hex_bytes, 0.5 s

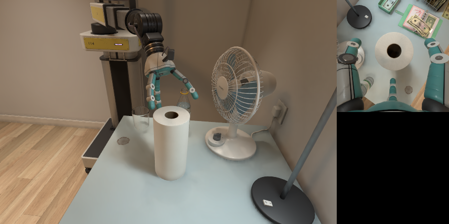R 3 271 501, 26 81 -53, -96 28 -6, 142, tips 0 -82 147, 71 41 146, -71 41 147. Camera 1279, 1 52 85, 100 -1 0

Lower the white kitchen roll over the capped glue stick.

94675260A7E17C8800000800800800800800800800800800
